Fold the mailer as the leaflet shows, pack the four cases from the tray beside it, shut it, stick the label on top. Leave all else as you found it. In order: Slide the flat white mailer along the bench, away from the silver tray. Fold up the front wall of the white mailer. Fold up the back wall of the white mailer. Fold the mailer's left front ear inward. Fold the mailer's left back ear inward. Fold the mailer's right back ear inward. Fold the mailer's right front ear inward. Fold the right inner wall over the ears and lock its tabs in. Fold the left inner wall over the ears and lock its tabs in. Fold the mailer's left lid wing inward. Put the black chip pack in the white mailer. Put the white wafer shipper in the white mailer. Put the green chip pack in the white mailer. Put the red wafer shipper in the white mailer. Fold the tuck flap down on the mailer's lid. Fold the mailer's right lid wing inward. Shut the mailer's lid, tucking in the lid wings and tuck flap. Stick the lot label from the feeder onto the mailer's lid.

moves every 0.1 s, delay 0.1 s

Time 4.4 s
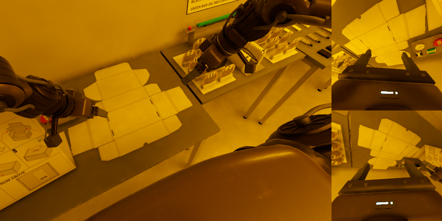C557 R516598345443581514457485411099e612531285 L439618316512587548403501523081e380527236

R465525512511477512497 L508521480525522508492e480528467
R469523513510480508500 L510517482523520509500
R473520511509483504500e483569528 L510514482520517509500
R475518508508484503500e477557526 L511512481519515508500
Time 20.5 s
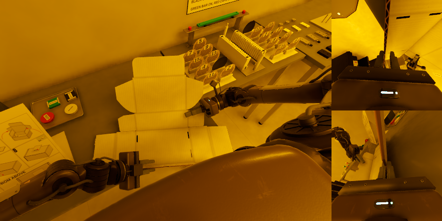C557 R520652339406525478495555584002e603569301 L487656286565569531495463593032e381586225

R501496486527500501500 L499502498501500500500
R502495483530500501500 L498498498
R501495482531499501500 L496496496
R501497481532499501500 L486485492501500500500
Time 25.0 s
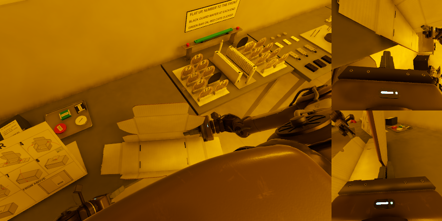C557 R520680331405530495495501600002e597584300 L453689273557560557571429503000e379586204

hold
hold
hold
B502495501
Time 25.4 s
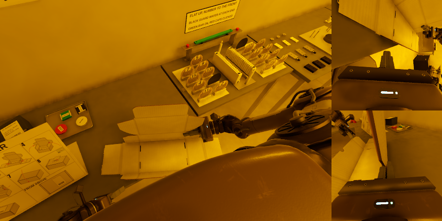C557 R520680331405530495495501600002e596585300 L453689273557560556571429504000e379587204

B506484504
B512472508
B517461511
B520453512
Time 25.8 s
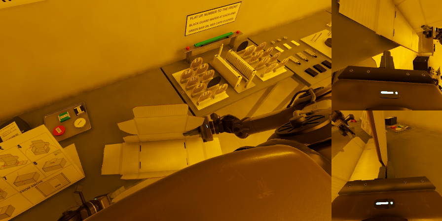C557 R521680332405531495495500600002e598585302 L454689274557559557571429503000e381587206

B521450513
B520452513
B517459512
B513468509
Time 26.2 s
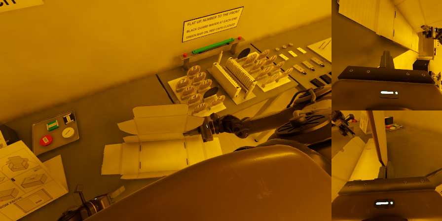C557 R520681330405530495495501600002e595584299 L453689272557560556571430504000e378587202

B508480505
L498499497
hold
hold
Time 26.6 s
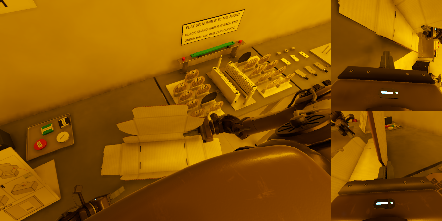C557 R520680330405530495495501600002e596584299 L453689272557560557571430504000e378587202

hold
hold
hold
hold
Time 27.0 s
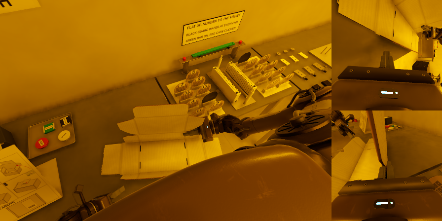C557 R520680331405530495495501600002e596585300 L453689273557560557571429504000e379587204

hold
hold
hold
R499499499500500500500 L501508514499501500500
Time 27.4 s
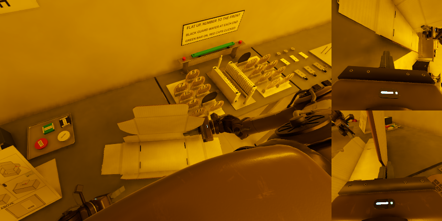C557 R520680331405530495495501600002e596585300 L454689273557560557571429504000e379587204

L501515528498502499500
R500500500 L500505531496504499500
L498492527495505500500
L501485526494506500500
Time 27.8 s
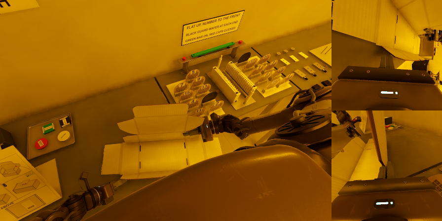C557 R520680331405530495495501600002e596585300 L454691286560562550570429504000e381589213

L508485525493507499500
L517486524493508499500
L524488521493508500500
L527491514492508500500
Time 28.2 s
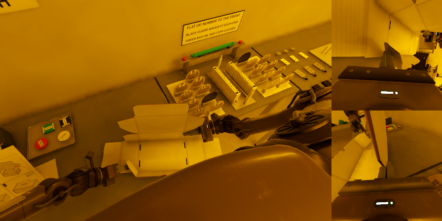C557 R520680331405530496496501600002e597585300 L461686296565567536571429503000e383587226

L527495508492508499500
L528498502492508499500
L529501496492508499500
L528505489492509499500e517503527
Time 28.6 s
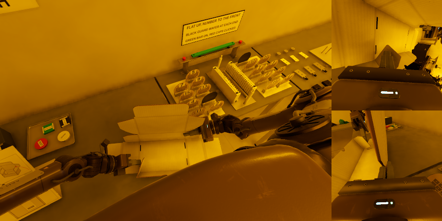C557 R520680330405530495495501600002e596585300 L473685298569570518570429504000e388588238

L525509484492509500500
L517508484494506500500
L510506487496504500500
L504503491498502500500
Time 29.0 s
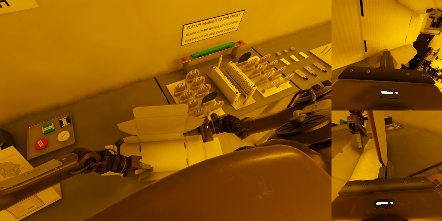C557 R520680330405530495495501600002e596585300 L481688292571571504571429503000e393590244

L501500496
hold
hold
L496496502502497500500
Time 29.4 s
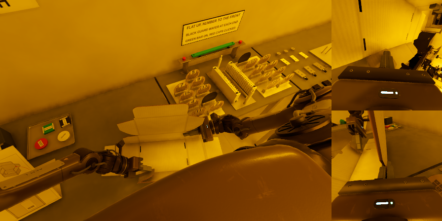C557 R520680330405530494495501600002e596585300 L481689291571571504571429503000e394590244

L491492506504494500500
L480490510507492501500
L472489512510490501500
L467493507511489500500
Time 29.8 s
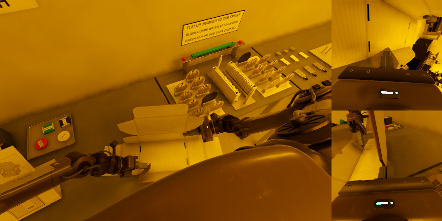C557 R520680330405530495495501600002e596585300 L474685296569570520571429505000e387588237

L464498501510490500500
L456501504508494501500
L449502513506498501500
L455502529508502501500
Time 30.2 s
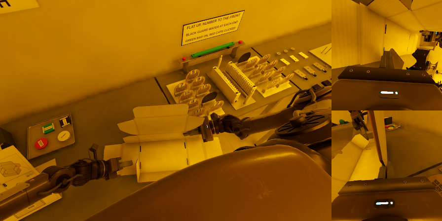C557 R520680331405530495495501600002e596585300 L455685300566567535571429503000e382585228

L466501544512505503500
L477500553514506504500
L485500554513506503500
L506499543508504502500
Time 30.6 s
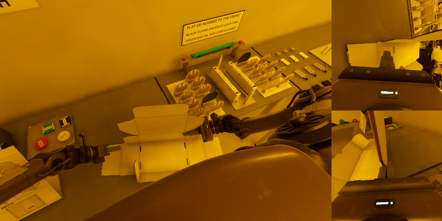C557 R520680330405530495495501600002e596585300 L444686322567562541573433483000e388587238

L524498526503502503500
L522499501504506509500e505494514
L516498480507512515500
L517498469508517520500
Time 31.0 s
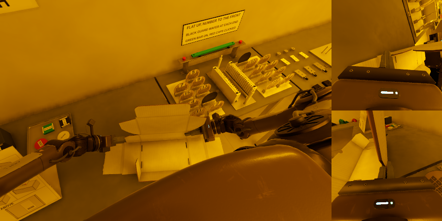C557 R522681331405531495495501600002e597584299 L449686325561569540579446471000e389585243

L521498468509520523500
L525498473508521523500
L526499477506520523500
L528499484506517520500
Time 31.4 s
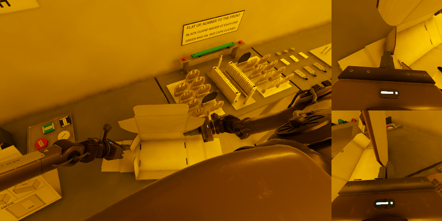C557 R521680331405530495495501600002e597585300 L459685314545583533579480442000e389577249

L530500489506512516500
L531500496507503511500
L530499504508496506500
L527499512509493504500
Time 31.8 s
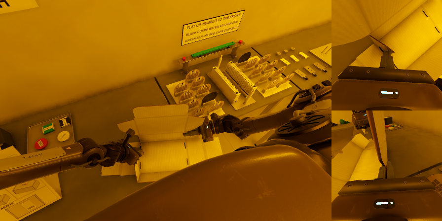C557 R520680330405530495495501600002e596585300 L472685313532586540576501436000e396578256

L523499517509493503500
L516500517507495502500
L508500513505497501500
L503499507
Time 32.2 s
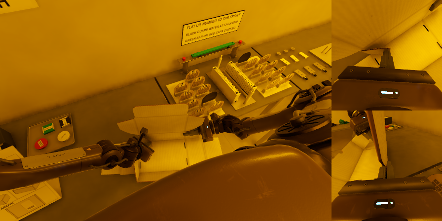C557 R520680330405530495495501600002e596585299 L479685320525582551581511443000e403583259

L501499501501500500500
hold
hold
hold
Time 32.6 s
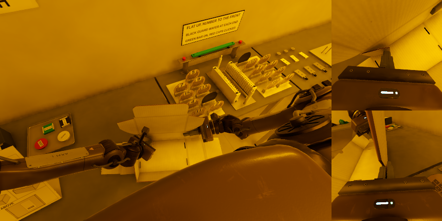C557 R520680330405530495495501600002e596585299 L480685321525582552581511443000e404583260

hold
L499499498
hold
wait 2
L496499495498502499500
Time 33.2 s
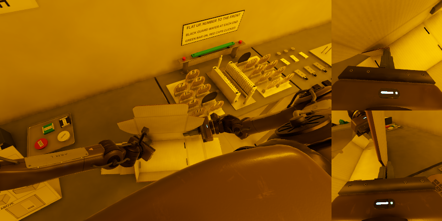C557 R520680330405530495495501600002e596585300 L480685321525582552581511443000e404583259

L491499489496505499500
L482498483493507498500
L474499480491508496540e481483493
L468499485490508496540
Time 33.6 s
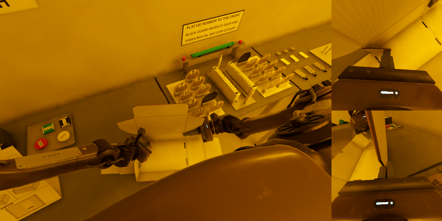C557 R520680330405530495495501600002e596585299 L474685315531585542576504436000e397578257

L466496491490507496540
L472479490494504498540
L482463486498498500540
L494467480499488501531
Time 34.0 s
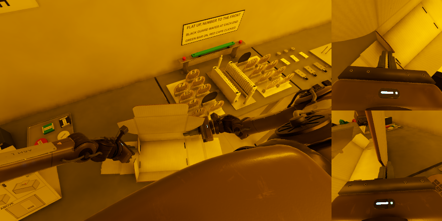C557 R520680330405530495495501600002e597584299 L461678311537588530571494430020e388568251

L503480474499479502500
L510491471499472503500
L513497470498468504500
L514500470498467504500
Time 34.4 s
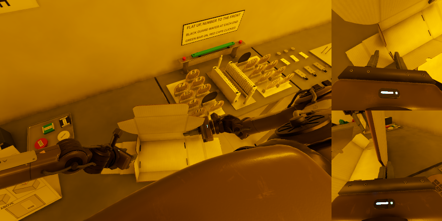C557 R520680331405530495495501600002e597584300 L463671300522589539591495459044e386571248

L513503472499468503500
L510513483500475502500
L505526496500484502500
L501539509500492501500
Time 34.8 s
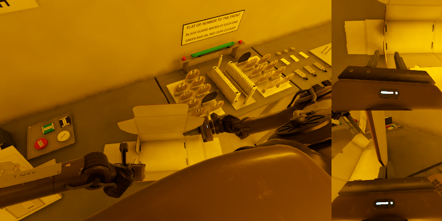C557 R520680331405530495495501600002e596584300 L467675291501590543600499500044e394585250

L499544518e520509514
L498536517
L499522512
L499510508
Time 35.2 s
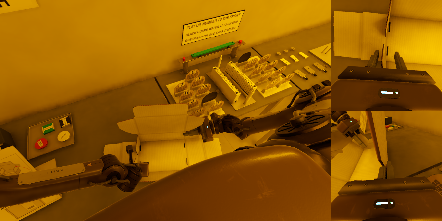C557 R520680330405530495495501600002e596585299 L467692298498591542600500505044e401589254

L499502508
L498501512
L498501515500500500492
L497502517
